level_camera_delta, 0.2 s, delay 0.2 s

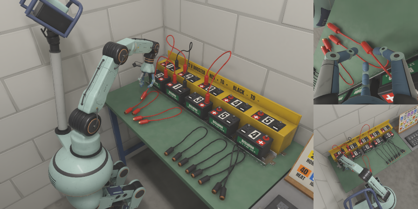R -128 854 1340, -25 92 -29, 59 38 71, 43, tips 0 -30 147, 26 15 147, -25 15 147. Base. Camera 949, -3 61 80, 100 5 0

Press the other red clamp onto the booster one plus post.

R500505499500500500501t500501500i500500500m500500500 B500500500
